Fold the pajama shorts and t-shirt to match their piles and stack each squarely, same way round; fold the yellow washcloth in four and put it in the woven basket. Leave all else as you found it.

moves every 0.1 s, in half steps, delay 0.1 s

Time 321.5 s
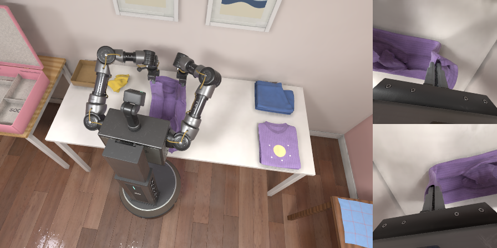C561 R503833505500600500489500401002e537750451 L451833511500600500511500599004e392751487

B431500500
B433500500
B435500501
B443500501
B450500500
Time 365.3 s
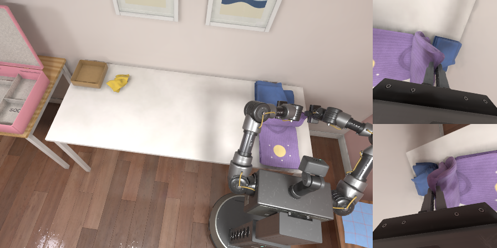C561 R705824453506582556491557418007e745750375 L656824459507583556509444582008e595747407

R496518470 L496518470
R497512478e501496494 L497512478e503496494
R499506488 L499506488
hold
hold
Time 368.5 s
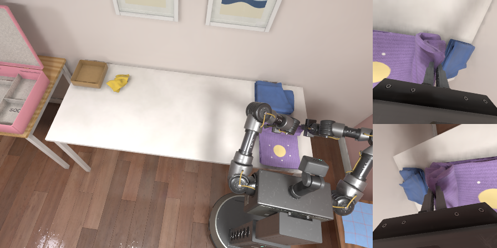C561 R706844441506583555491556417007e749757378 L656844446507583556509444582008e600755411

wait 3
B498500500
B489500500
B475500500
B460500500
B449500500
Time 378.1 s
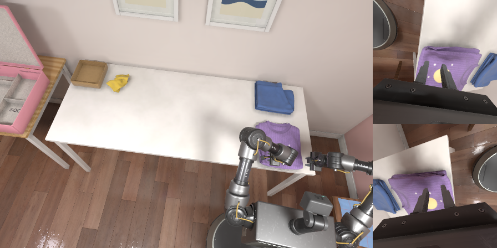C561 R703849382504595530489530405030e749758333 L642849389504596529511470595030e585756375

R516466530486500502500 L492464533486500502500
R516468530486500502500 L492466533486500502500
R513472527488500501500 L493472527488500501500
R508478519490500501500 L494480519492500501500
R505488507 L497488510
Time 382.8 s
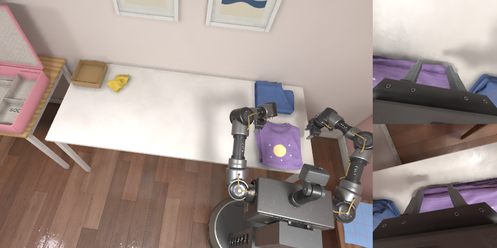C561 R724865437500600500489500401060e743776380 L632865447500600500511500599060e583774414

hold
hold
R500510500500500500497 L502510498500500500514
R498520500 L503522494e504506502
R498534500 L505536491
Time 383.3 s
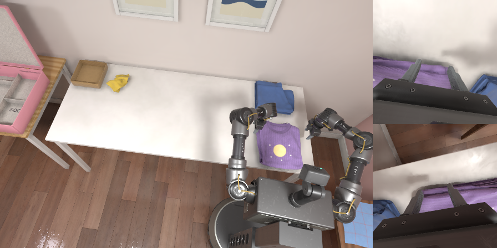C561 R724867437500600500489500401057e743777381 L632867446500600500511500599074e583775414

R496544502500502500500 L505544491
R496550502 L505550489
R496550502 L505550489
R496550502 L505550491
R496550500 L503550494
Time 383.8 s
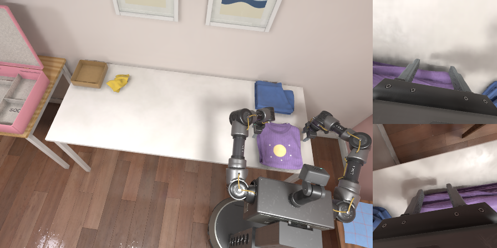C561 R723878437500600500488500401057e743784383 L633878444500600500511500599074e584781416

R498542498 L504542498
R498530500 L502532500
R498516500500500500500
L500506500
hold
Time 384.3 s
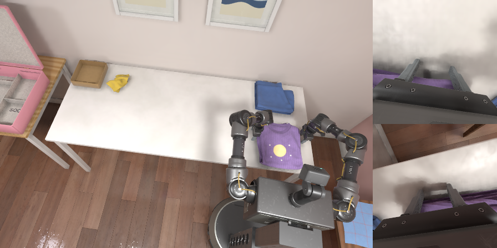C561 R722886437500600500488500401057e742790384 L634886444500600500511500599074e585787418

hold
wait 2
R498498500 L502498498
R494498501 L506496497
R492496501 L510496499502502502500
R492496499 L512496499
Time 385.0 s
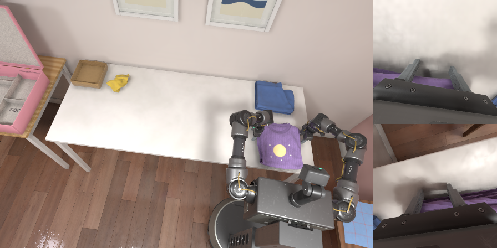C561 R722885437500600500488500401057e742790384 L635885444500600500511500599074e586787417

R492496499500498500500 L512496499
R490494501 L512494499
R490492501 L512492499
R492492501 L510492499
R492492501 L510492497
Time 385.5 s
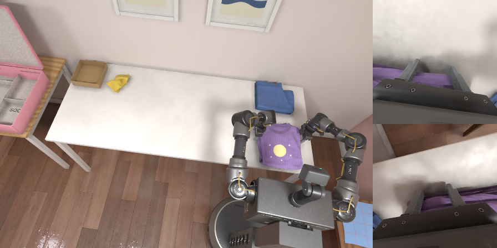C561 R720884437500600500489500401057e741789385 L637884443499600501512499599074e589787417

R492492501 L510492499
R492490501 L510492499
R492490501 L508490499
R492488501 L506488499
R494488501 L504488500
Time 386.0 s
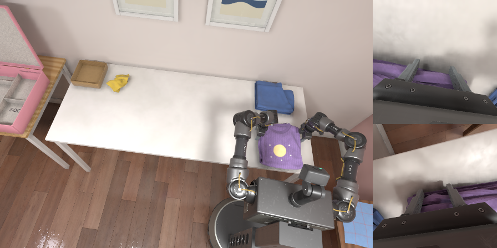C561 R718882438500600500489500401057e740788385 L640882443499600501512499599074e590785416

R494488499 L504490500
R492492499 L506490499
R490494501 L508492499
R490494501 L510494499
R488494501 L512496499
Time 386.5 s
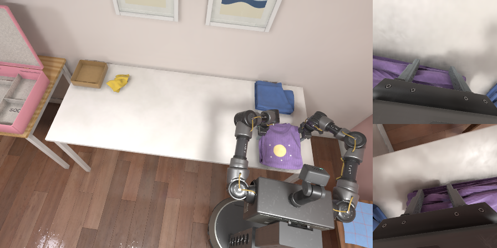C561 R716880438500600500489500401057e739787385 L641880443499600501511499599074e591784416

R486496502 L514496496
R502502500500500500500 L498502500
R504506502 L496506500
hold
hold
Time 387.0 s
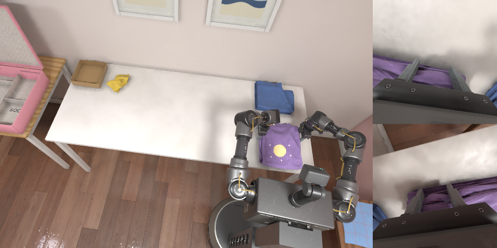C561 R716880438501600500489500401057e738786385 L641880443499600501511499599074e592784416

hold
hold
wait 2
R496498500 L504498500498500498500
R492496499500500502500 L510496497
R488494499 L512494497
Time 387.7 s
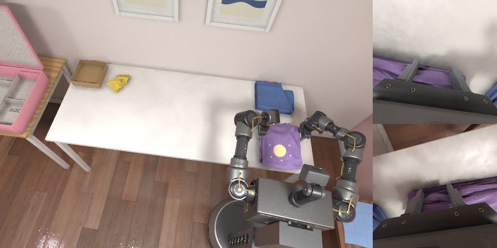C561 R715879438501600500489500401057e738786385 L642879443500600500511500599074e592784416

R486494500 L514494498
L510498499498500498500
R500504502 L500504500500500498500
L498504500500502498500
hold
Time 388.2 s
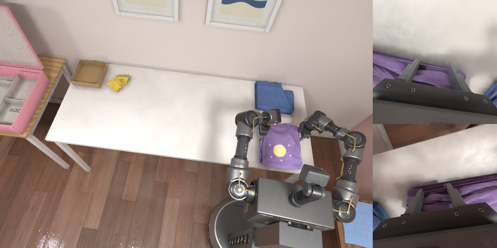C561 R714878438500600500489500401057e738786385 L643878443500600500510500599074e593784416

hold
hold
hold
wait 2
R506494499 L496492500
R514484496 L488480501
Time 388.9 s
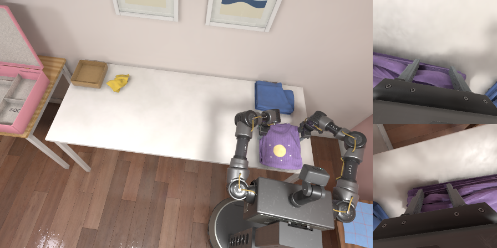C561 R715879438500600500489500401057e738786385 L642879443500600500511500599074e592784416

R519466494 L480464500
R519454488 L477454495
R512446482 L482448488
R505446475 L488448483
R503446471 L494446481
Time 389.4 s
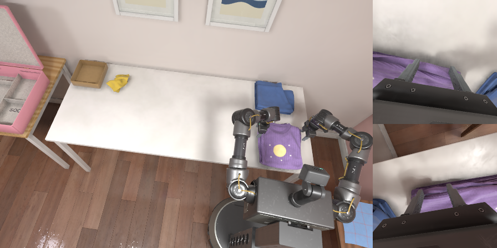C561 R718869435500600500489500401057e742781382 L638869442500600500511500599074e587778415

R501446472 L494446481
R499446472 L495446478
R495446472 L497446478
R493446473e503458477 L501446478e496458482
R491446473e499450476 L505446475
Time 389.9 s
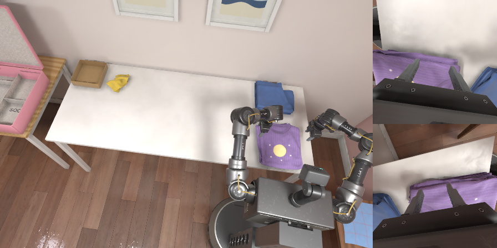C561 R718856429500600500489500401057e747772376 L637855437500600500511500599074e583769412

R491446473e495446474 L505448473
R489448473e495454476 L505450473
R491458477 L504456479
R492470483 L504468485e502472484
R497482490 L503484494
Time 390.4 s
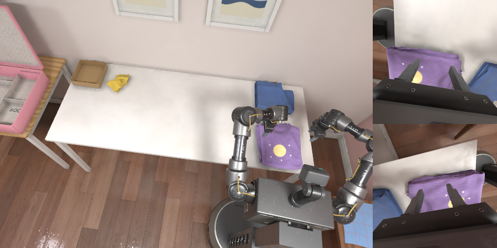C561 R716844422500600500489500401057e747760370 L638843431500600500511500599074e582760408

L502494498
hold
hold
R503508506501500506500 L496508504499500492496
R507516509502500514500 L493516509498500484500
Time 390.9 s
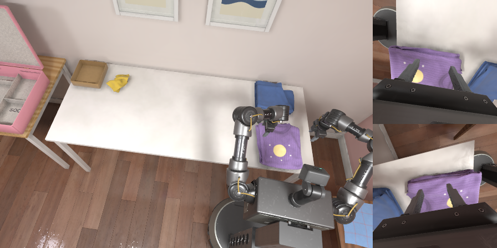C561 R715842422499600500489500401057e747759369 L638842430502600500511500599074e581758407

R512528515503500524500 L489528513497500476500
R510536519504500532500 L488534518496500470500
R515540520504500536500 L484538520496500464500
R517538522504500536500 L484538522496500462500
R515536520504500536500 L484538522496500464500
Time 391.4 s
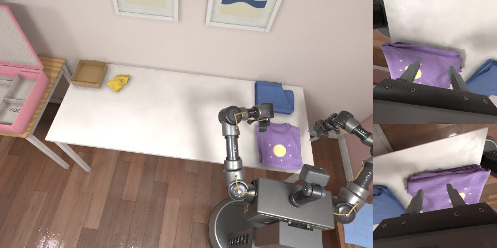C561 R719851426473596503489500401057e760771367 L635850435527596497511500599070e560770412

R515536520504502536500 L486538522496500464500
R513538523504502536500 L490538519496500462500
R511542523504500536500 L494540519496500462500e427568497
R505544524504500536500 L498544518498500464500e439568495
R505546524504500536500 L502546518498500464500
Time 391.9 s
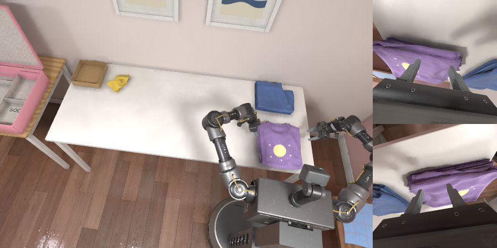C561 R721860431448585505489500401057e768784365 L633859439552585494511501599070e545784412

R503546524504500536500 L504546516496500464500
R503544524504500536500 L504544518496500464500
R502536520504502530500 L504536514496500470500
R504528514503502522500 L501526510497500478500
L500514504500500486500
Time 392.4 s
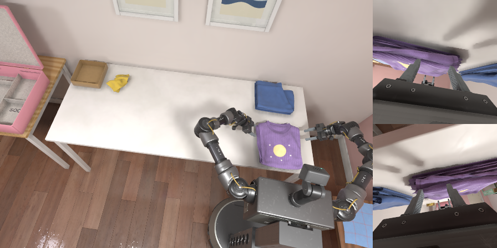C561 R722871437426566508489499401057e770803366 L634870444575566491512501599070e534804411

R500504502503500506500 L500504502
hold
R500502500500500500500
R500500500
L502500500
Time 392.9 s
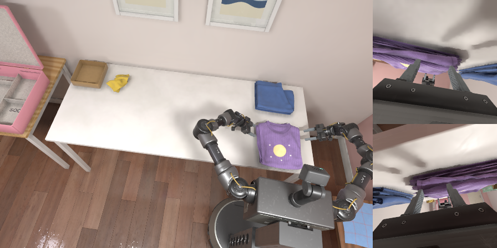C561 R722871438424564508489500401057e770804366 L634871444576564491512500599070e533806410

R496502498 L504502498
R494504501 L506504497
R492506501 L508506499
R492506501 L510508499
R490506499 L512508499498498502500
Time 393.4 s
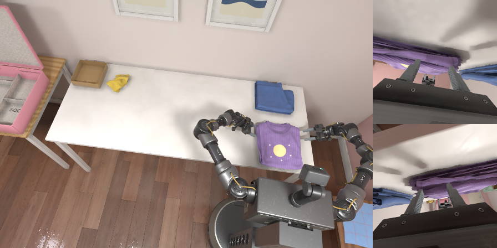C561 R721872438424565508489500401057e770805367 L635872444576564491512500599070e534807411

R490506499 L510508499
R490506501 L510506499
R490508501 L510508499
R490508501 L510506499
R490508499 L510508499
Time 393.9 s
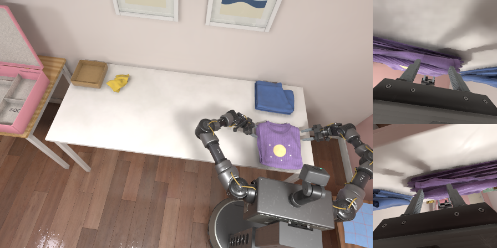C561 R719874438424565508489500401057e770806367 L638874443576565491511500599070e537808412

R492506499 L510506497
R492506501 L510508497
R490504501 L510504499
R488504501 L510504501
R488502501 L512500499
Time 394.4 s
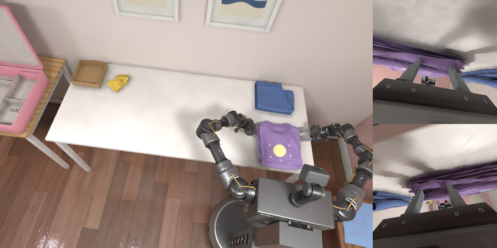C561 R716875438424565508489500401057e769807367 L641875443576565491511501599070e539809413

R488500501 L514500496
R488500501500500500497 L514500496
R488500499 L512502499
R488500499 L512500499
R488500499 L512500499
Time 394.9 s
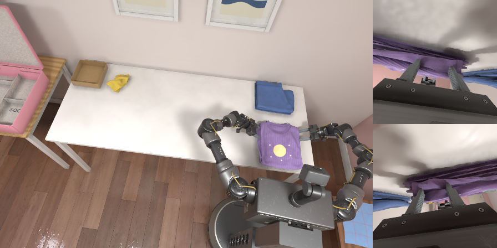C561 R713876438424565508489500401054e768808368 L644876443576565491511501599070e541810413

R488502501 L512500499
R490502501 L510500499
R492500501 L508500499
R500500500500500500503 L500500500
R502502500500500500503
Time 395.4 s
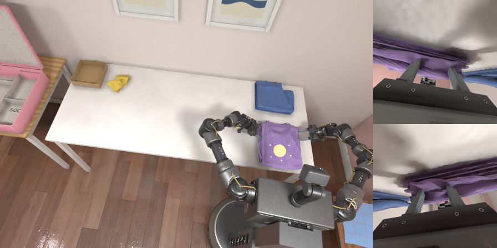C561 R712876438424565508489500401054e768808368 L645875442576565492511500599070e542810414

R502502500500500500503
hold
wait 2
R500500500500500500497
R500502500 L500502500
hold
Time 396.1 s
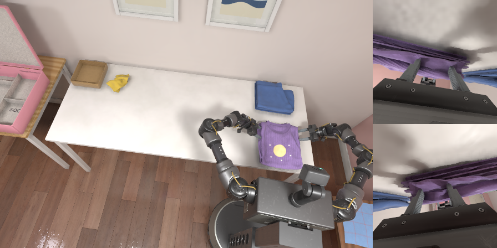C561 R712876438424565508489500401055e768808368 L645875442576565491511500599070e542810414

L500504500
R498502500
R494502501 L504504500
R490502501 L510502499
R486502502 L514502498
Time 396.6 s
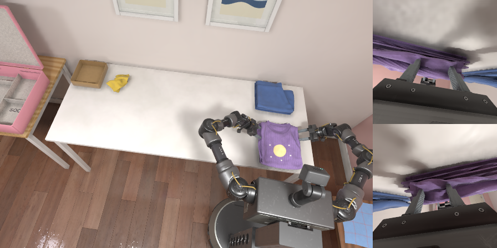C561 R712876438425565509488500401054e768808368 L645876443576565492510500599070e542810414

R482502502 L516504498
R478502503 L520504498
R476504503 L524502497
R480506504500498502503 L524504497
R488506501 L522504495
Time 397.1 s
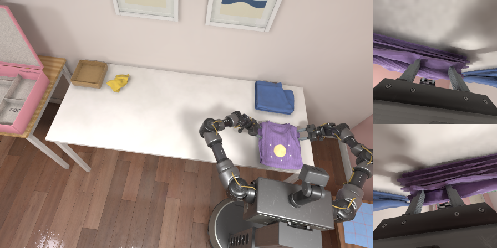C561 R708875439425565509489500401054e767809369 L647875442576565492510500599070e544810414

R488504501 L522506495
R486504502498500500497 L518506498
R484504502 L514504498
R484504502 L512504499
R486504502 L514504498
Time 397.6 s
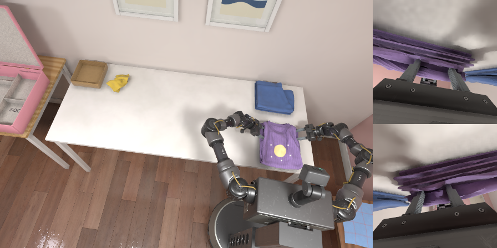C561 R706875439424565508489500401054e767809370 L651875442576565492511500599070e546810415

R486504502 L516504498
R486502502 L514504498
R486502502 L512504499
R490502501500500500503
L506504499
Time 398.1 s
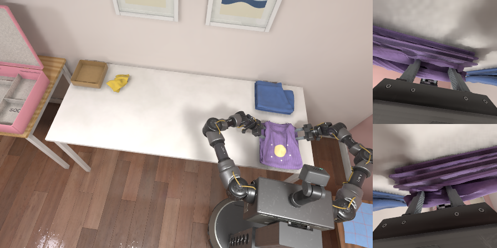C561 R703875439424565508489500401054e766809370 L654875441576565492511500599070e548811416

R500504500
hold
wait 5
R502496500 L500498500
R508490499 L496492500
R518488498 L486490502
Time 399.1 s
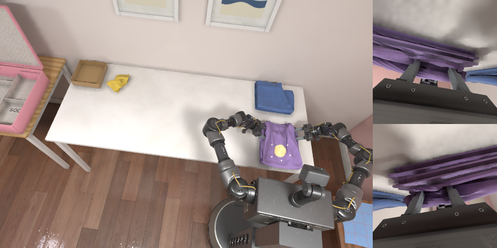C561 R703875439424565508489500401056e766810370 L654875441576565492511500599070e548811416

R526488497500500500497 L474488503
R530488496 L468488504
R532490498 L464490504
R534492498500500500509 L466492504
R536492496 L466492504
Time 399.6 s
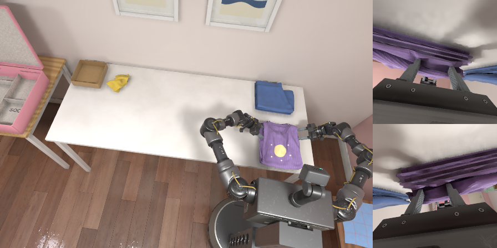C561 R709872439424565508489500401057e768807369 L648872442576565491511500599070e544809415

R534490496 L468488504
R532488496 L468486502
R530486496 L468486502
R532486496 L468488504
R526490497 L472490503
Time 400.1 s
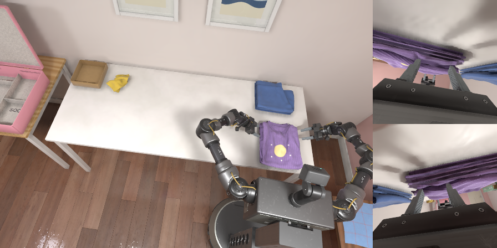C561 R717870438424565509489500401056e770805367 L640870443576565492511500599070e537807412

R520492498 L480492502
R510496499
hold
hold
R497494494499500494464 L502494496501500506460
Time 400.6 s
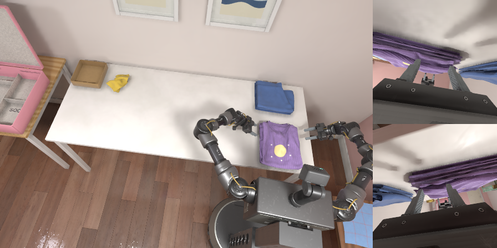C561 R722868437424565508489500401056e771803366 L635868444576565491511500599070e534806411

R495488489498500486500 L501488490502500514460e515464504
R494476481497500476500 L502478484503500524460
R493470477496500468500 L502472480504500532460
R493466475496498464500e490428499 L503466477504500536469
R491468475496498464500 L501468478504502536500
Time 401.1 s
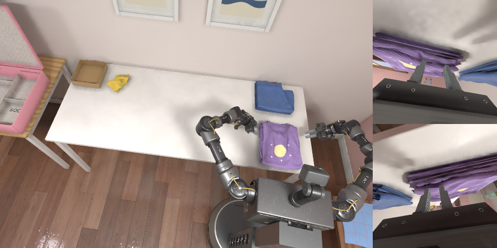C561 R720864434434575507488500401019e771796365 L636864441566575493511500599037e538797412

R491466475496500464500 L502468480504502538500
R493466475496500464500 L501468478504500538500
R491462473496498462500 L505460477504500538500
R489456473496498464500 L507456475504500536500
R483448474496500464500 L511450475502500536500
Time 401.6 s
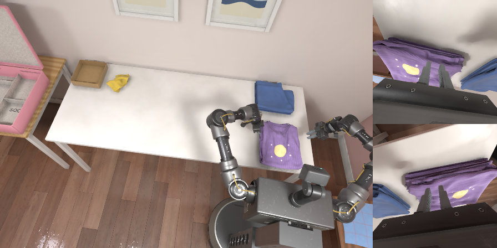C561 R718855427463593504489500401020e764777366 L637855435537593496511500599021e557776413

R481446474496500464500 L513446474502500536500
R481444472496500462500 L515442474504500536500
R481444472496500464500e430422508 L513444474504500536500e597426468
R483452478496500470500e432426502 L511452477504500530500e586432464
R488464485497500478500e446446500 L508466483503500522500e568444464
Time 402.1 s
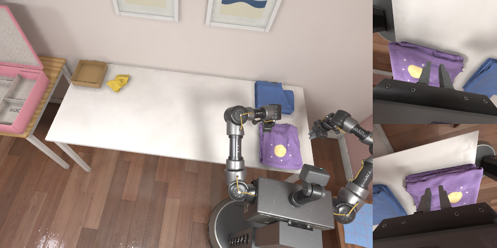C561 R714843421490599501489500401020e753763368 L639843429510599499511500599021e575761409

R493482491e470474500 L503482492501500512500e540468477
R498494498
L500500502
hold
hold
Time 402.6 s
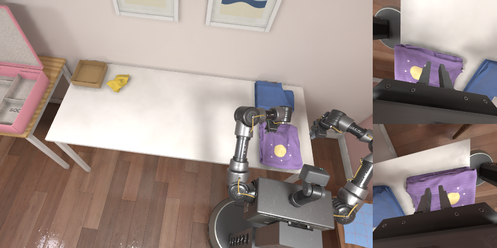C561 R713838420500600500489500401020e746756368 L640838427500600500511500599021e583754404

R492508503500500500540 L506508503500500500539
R487520510500500500540 L511520511
R478536517500500500540 L518536520
R474546521500498500540 L523546527
R471550524500498500533 L528550529
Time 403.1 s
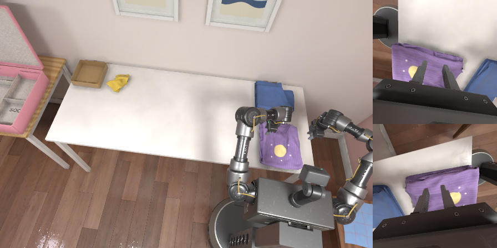C561 R709843422500600500489500401044e743760372 L643843430500600500511500599053e588758406

R471548524 L528550529
R468548522 L527548527
R468550522 L525550527
R471550524 L527550527500502500500
R471548524 L525548527
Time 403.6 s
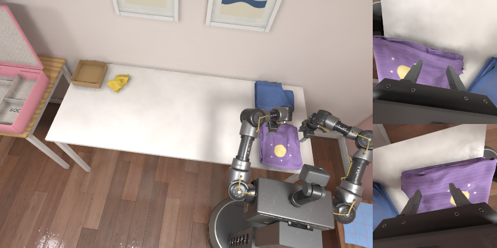C561 R703854427500600500489500401069e738767379 L649854436500600500511500599060e596766409

R474540517 L523538523
R481528512 L516528516
R491514507 L509514509
hold
L500500500
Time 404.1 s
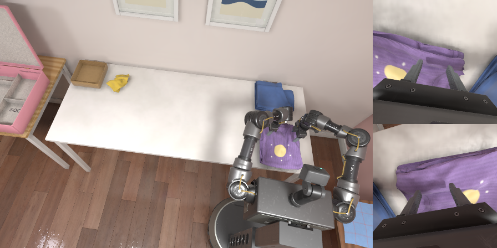C561 R697863431500600500489500401069e732773384 L654863441500600500512500599060e603774410

hold
hold
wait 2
R500502498 L500502500
R500506498 L500506500
R500512500 L500510500
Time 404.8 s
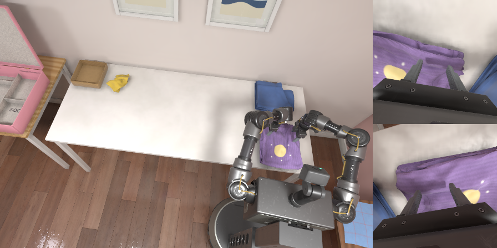C561 R697863431500600500489500401069e732773384 L654863441500600500512500599060e603774410

R500512500 L500512500
R500512500500500498500 L500514500
R500512500 L500512500e504502500
R500514500 L500512500
R500512500e498502502 L498510500
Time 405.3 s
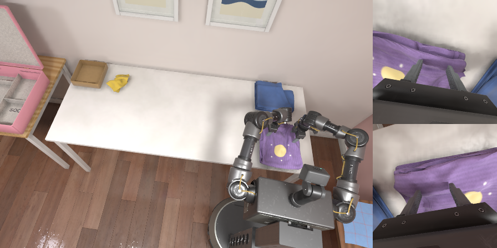C561 R697866431501600500489500401069e732775384 L654866441500600500512500599060e603776410

R500512498e498502502 L500512498500498500500
R500512498e498504502 L500512500
R498512498 L500512500
R500512500 L500512500
R500512500 L500512498
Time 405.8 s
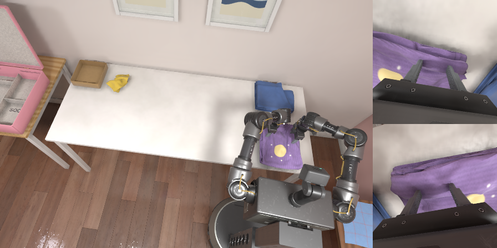C561 R697869431501600500489500401069e732776385 L654869441500600500511500599060e604777411

R500512500 L500514498
R500512500 L500512500
R500512500 L500512500
R500512500 L500512500
R500512500 L500512500
